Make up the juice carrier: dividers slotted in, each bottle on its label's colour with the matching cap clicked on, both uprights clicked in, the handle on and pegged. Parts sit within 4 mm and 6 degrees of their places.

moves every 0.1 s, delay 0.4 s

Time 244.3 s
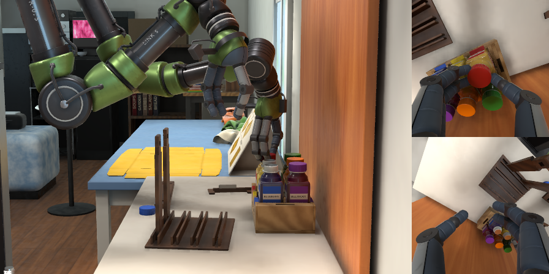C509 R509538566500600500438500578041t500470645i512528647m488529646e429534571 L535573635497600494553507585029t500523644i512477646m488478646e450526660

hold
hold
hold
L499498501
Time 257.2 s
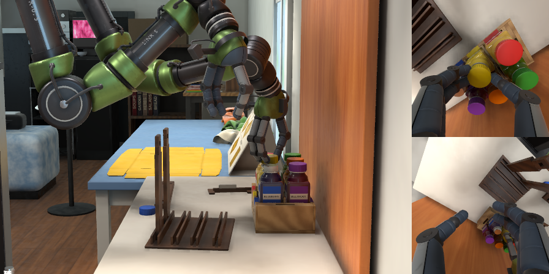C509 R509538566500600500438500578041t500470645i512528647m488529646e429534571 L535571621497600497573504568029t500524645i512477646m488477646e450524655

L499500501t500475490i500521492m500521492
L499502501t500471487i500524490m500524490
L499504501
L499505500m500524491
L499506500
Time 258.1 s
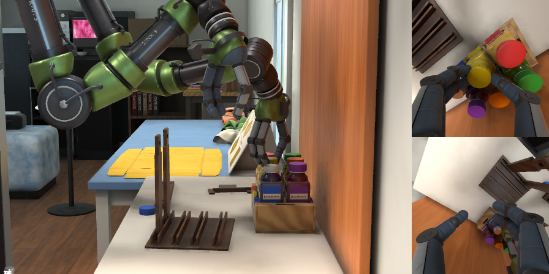C509 R508538566500600500438500578041t500470645i512528647m488529646e429534571 L535572621496600496573506568029t500523644i512477646m488477646e450524655

L498514501t500471486i500523492
L498516501
L500500500500500500500
L499500500500500501500
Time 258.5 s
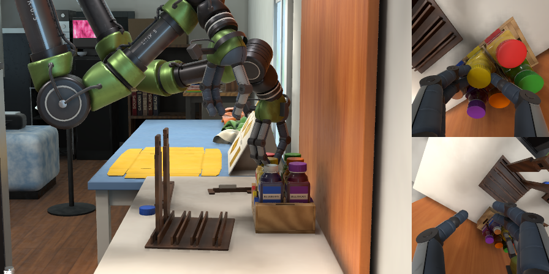C509 R508538566500600500438500578041t500470645i512528647m488529646e429534571 L535573621496600495573506568028t500522644i512477645m488477646e451524655

hold
hold
hold
hold
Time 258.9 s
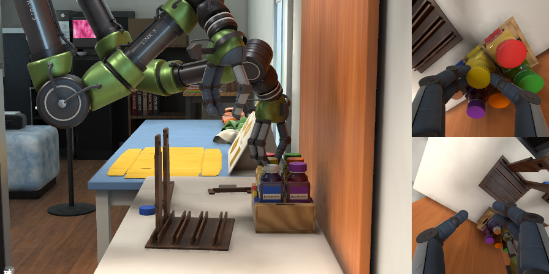C509 R508538566500600500438500578041t500470645i512528647m488529646e429534571 L535573621496600495573506568028t500522643i512476645m488476646e451524655

L497499501
L497497501
L498496501
hold
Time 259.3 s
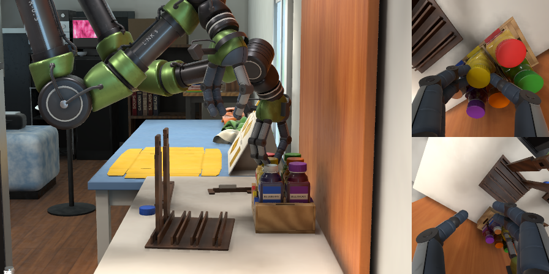C509 R508538566500600500438500578041t500470645i512528647m488529646e429534571 L535573621495600495573507568028t500522643i512476646m488476646e451524655

L499497500
hold
hold
hold
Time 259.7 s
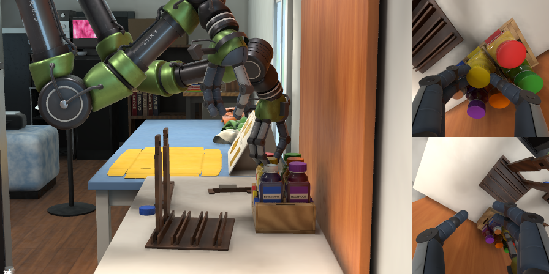C509 R509538566500600500438500578041t500470645i512528647m488529646e429534571 L535572621495600495573507568029t500522643i512476646m488476646e450524655

Lt500479492i500519494m500519494
L499499501t500493498i500507499m500507499
Lt500501500i500499500m500499500
L499498501t500502500i500498500m500498500
L499493501t500502500i500497500m500497500
L499487500t500502500
L499484500i500498500
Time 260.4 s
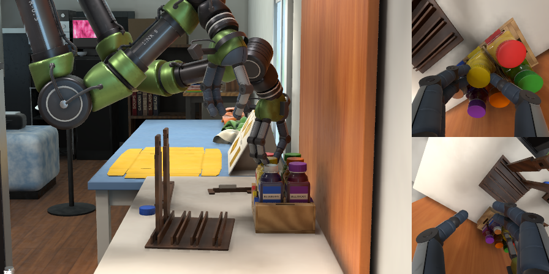C509 R509538566500600500438500578041t500470645i512528647m488529646e429534571 L535572621495600495573507568030t500523644i512475646m488475647e450524655

L498486500i500499500
L498490501t500501500m500499500
L499494501t500502501i500499500m500498500
Lt500503501
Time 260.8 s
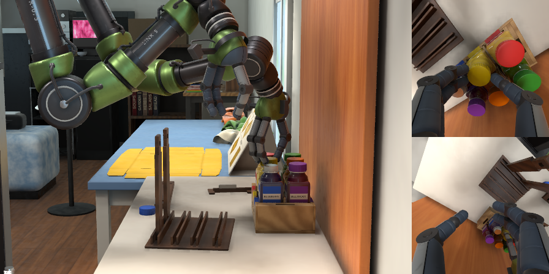C509 R509538566500600500438500578041t500470645i512528647m488529646e429534571 L535570621496600495573507568037t500526644i512472646m488473647e451524655

Lt500503501
hold
hold
Lt500501500
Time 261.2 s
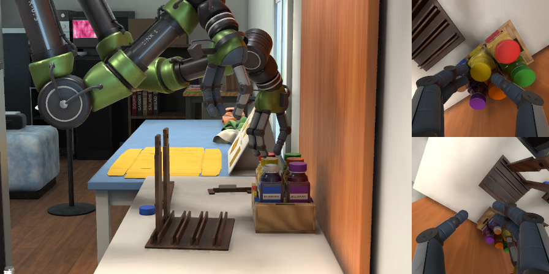C509 R509538566500600500438500578041t500470645i512528647m488529646e429534571 L535567621495600495573507568039t500527644i512471646m488471647e451524655

R499494501e501494500 L499494500e501493499
R499486501e501486500 L499486500e501485499
R499476501e502477500 L499476500e502477499
R499470500e502472500 L498470501e502472499
R498469500e502470500 L498469501e501470500
R498473500e500472500 L499473501e501471500
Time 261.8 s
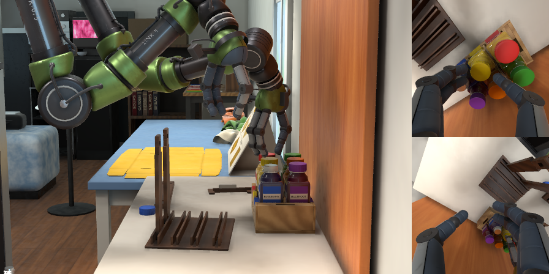C509 R509537566500600500438500578041t500470645i512528647m488529646e429533571 L535566621495600495573507568042t500530645i512471646m488471647e451522655

R499482501e499480500 Le501479500
R499491501
hold
hold
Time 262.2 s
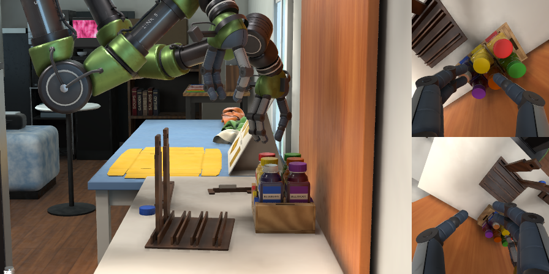C509 R509528566500600500438500578041t500470645i512528647m488529646e429524571 L535557621495600495573507568042t500530645i512471646m488471647e451514655

hold
R491499496500502501500 L490504507499498503500t500505500i500495500m500495500
R482499492499503501500 L479511513497497506500
R471499485500505499500 L462520523494496507500m500496500
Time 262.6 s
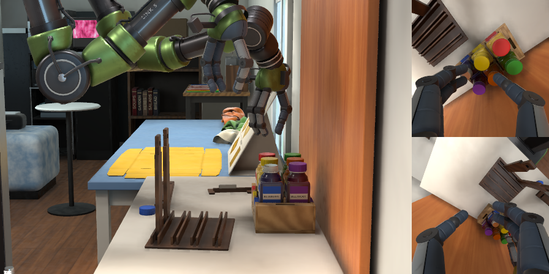C509 R509526566500600500438500578041t500470645i512528647m488529646e429522571 L535555621495600495573507568042t500530645i512471646m488471647e451511655

R465499482500505497500 L448525529491496506500
R467499483500506498500 L434527532490498503500
R473499487500505500500 L425525532491499500500
R483499492 L420523528494502498500
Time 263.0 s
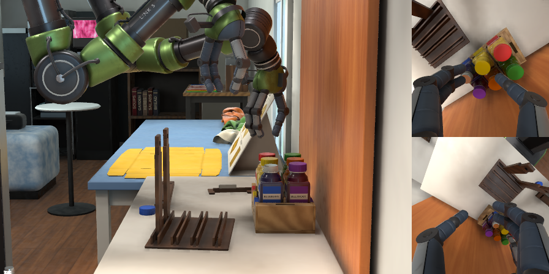C509 R505526564499600500440500580041t500470645i512528647m488529646e426522571 L531558623491599493571511570051t500535645i512467646m488466647e448513657

L418522523497503496500
R497499498500501501500 L418523517499504496500
L417524511502504496500
L419529504504503497500
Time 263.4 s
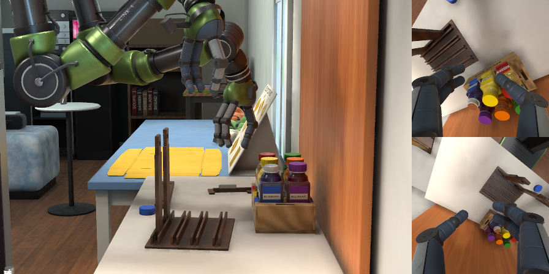C509 R496526559501600500444500583041t500470645i512528647m488529646e418524569 L509566633490598483570519569052t500535645i512466646m488466647e427522670

L422534497506503498500
L432541493507503499500
L444545492508504499500
L461541494507503500500
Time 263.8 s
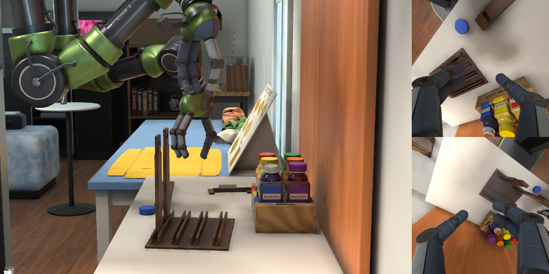C509 R496526558500600501445500583041t500470645i512528647m488529646e418523569 L485573637494599484573515567052t500535645i512466646m488466647e404524683

L476532496505503500500
L487520499503502500500
hold
hold
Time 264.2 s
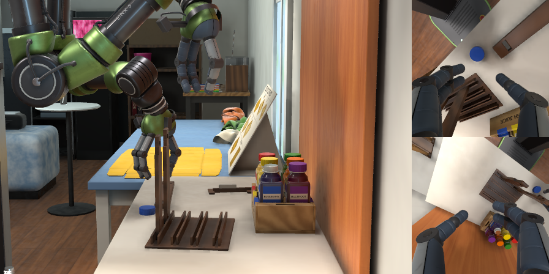C509 R496526558500600500445500583041t500470645i512528647m488529646e419523569 L466586634495600493575509565052t500535645i512466646m488466647e398523692

hold
hold
hold
hold
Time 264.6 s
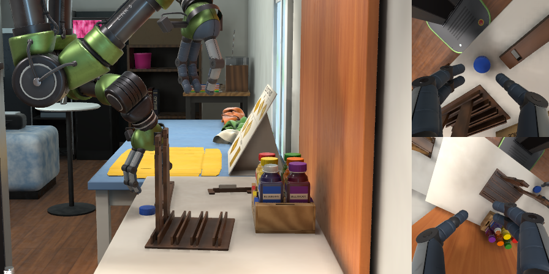C509 R496526558500600501445500583041t500470645i512528647m488529646e419523569 L463591634495600495576507564052t500535645i512466646m488466647e399523692

hold
R499500501 L500499499
hold
L499500499
L499500500
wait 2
L499507501
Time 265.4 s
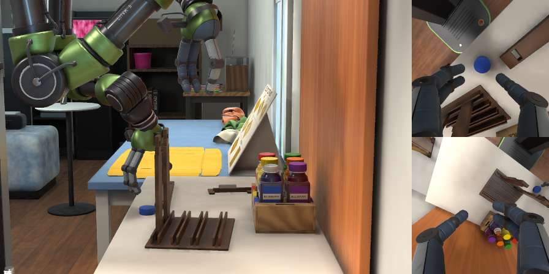C509 R496526559500600500445500583041t500470645i512528647m488529646e418523569 L463592634495600495577507564052t500535645i512466646m488466647e399523692

L500515502
L500522502
L500524502
L499524501
L499523500
L499518500
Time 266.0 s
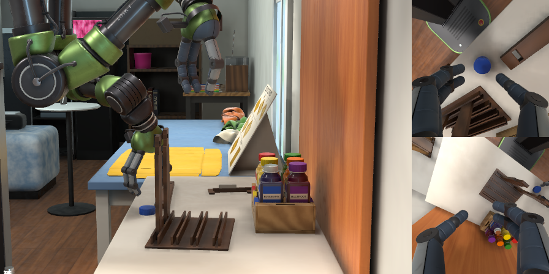C509 R496526559500600501445500583041t500470645i512528647m488529646e418523569 L463594634495600495577507564052t500535645i512466646m488466647e399523692

L500513500
hold
L500504500
hold
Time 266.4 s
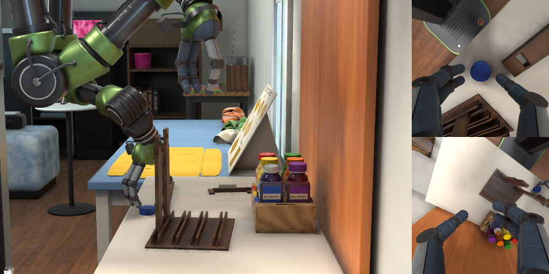C509 R496526559500600501445500583041t500470645i512528647m488529646e418523569 L463602635495600495576507564052t500535645i512466646m488466647e400523691

hold
hold
Lt500496501i500504501m500504500
Lm500505500
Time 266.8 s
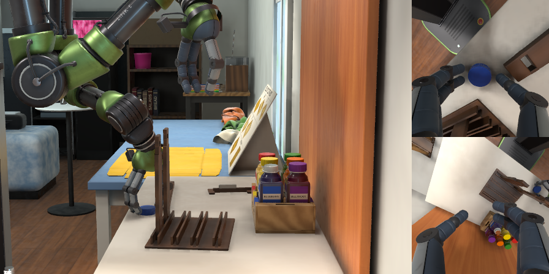C509 R496526559500600501445500583041t500470645i512528647m488529646e418523569 L463604634495600495577507564052t500535645i512466646m488466647e401523690

Lt500496500i500505500m500505500
L498501500t500495500i500506500m500505500
Lt500495500i500506500m500506500
Lt500495500i500506500m500505500
Lt500495500i500506500m500505500
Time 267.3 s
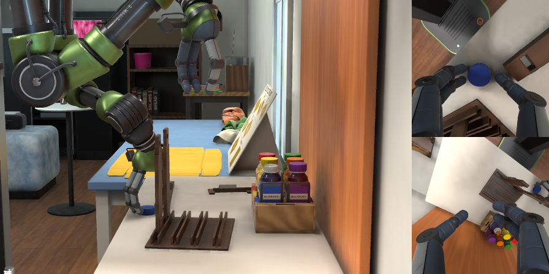C509 R496526559500600500445500583041t500470645i512528647m488529646e418523569 L463604635495600496576507564046t500533646i512470647m488470647e401523690

Lt500495500i500506500m500506500
Lt500498500i500506500m500506500
Lt500499500i500502500m500501500
Lt500491498i500507498m500506498
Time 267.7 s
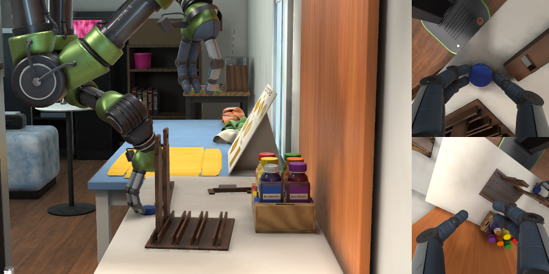C509 R496526559500600501445500583041t500470645i512528647m488529646e418523569 L463604634495600495577507564034t500528646i512477647m488476647e401523690

Lt500482494i500513495m500511496
L499499501t500476491i500517493m500516494
L500489500499499500500t500478492i500517493
L505476500497497499500i500518493m500517494
L518460500492492501500
L534449501488486503500
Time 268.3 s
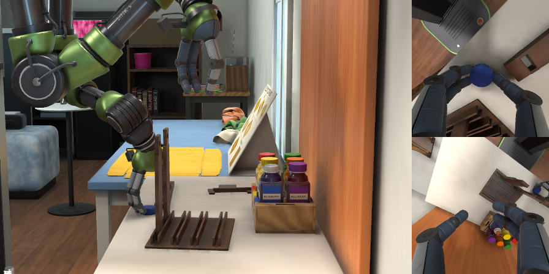C509 R496526559500600501445500583041t500470645i512528647m488529646e418523569 L463604634495600495577507564030t500526645i512479647m488479647e401523690

L553445501486481508500
L568447500487478513500
R500500500 L578453495491479516500
L583458488495481517500
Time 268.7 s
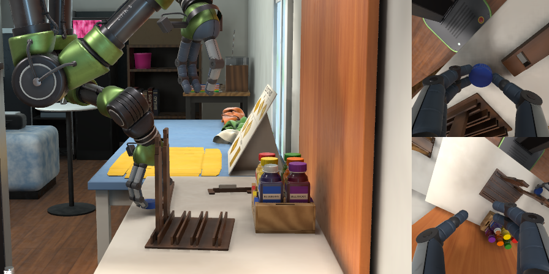C509 R496526559500600501445500583041t500470645i512528647m488529646e418523569 L466597634495599491574510567029t500526645i512479647m488479647e399523690

L583462479501485514500
L581463470505489510500
L576463461509494504500
L571463454513499498500
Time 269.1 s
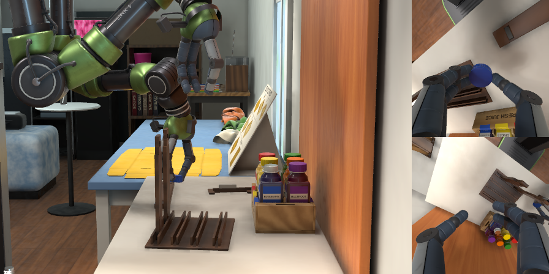C509 R496526559500600500445500583041t500470645i512528647m488529646e418523569 L486581633486596476555528579029t500526645i512479647m488479647e414524676

L566466447517504491500
L560470444520507484500
L547482450521508480500
L533494461521507478500
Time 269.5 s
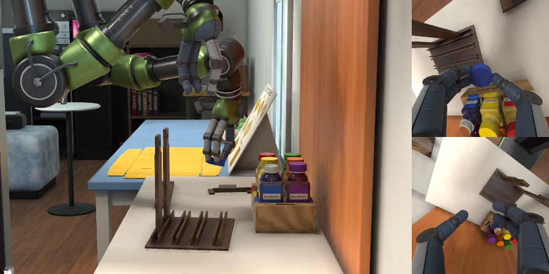C509 R496526559500600500445500583041t500470645i512528647m488529646e418523569 L511571624478595478542529586029t500526645i512479647m488479647e443516660

L519505476516505481500
L509510488510503486500
L503509496505502491500
hold
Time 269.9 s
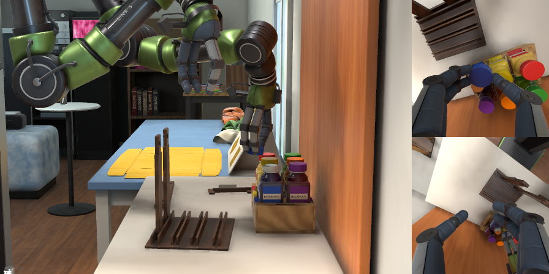C509 R496526558500600500445500583041t500470645i512528647m488529646e418523569 L530563609492600500550505587029t500526645i512479647m488479647e456504644

hold
hold
hold
hold
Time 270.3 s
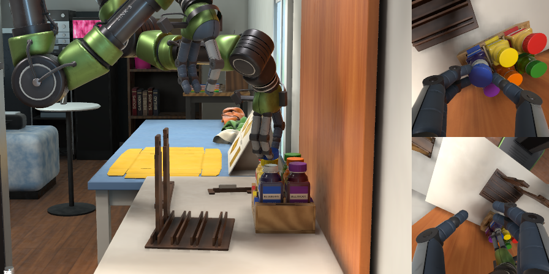C509 R496526558500600501445500583041t500470645i512528647m488529646e418523569 L534565604507599512552487584029t500526645i512479647m488479647e455502639

hold
hold
L499499502
hold
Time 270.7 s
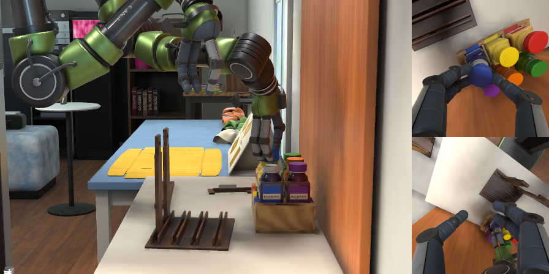C509 R496526558500600501445499583041t500470645i512528647m488529646e418523569 L534566604508599512552486584029t500526645i512479647m488479647e455502639

L499499502
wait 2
L498501501500499500500
L498503501
L498505500
L498506500
L499506500
L499506501
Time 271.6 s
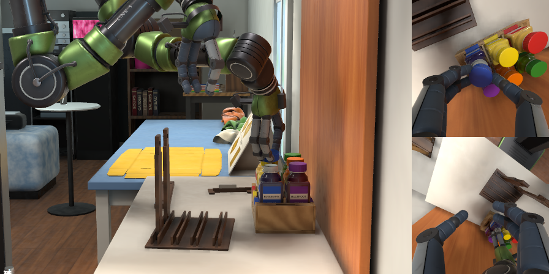C509 R496526558500600501445499583041t500470645i512528647m488529646e418523569 L534566605508599512552486584029t500526645i512479647m488479647e455502639

L499506501
L500504502
L501502504
hold
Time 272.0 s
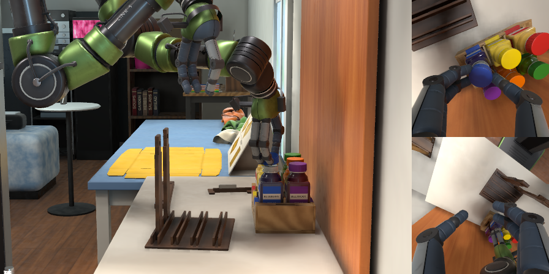C509 R496526558500600501445499583041t500470645i512528647m488529646e418523569 L533568604507599512552486584029t500526645i512479647m488479647e455502639

L502500504
L500500504498500501500
L499500505497500502500
L498500504496500503500
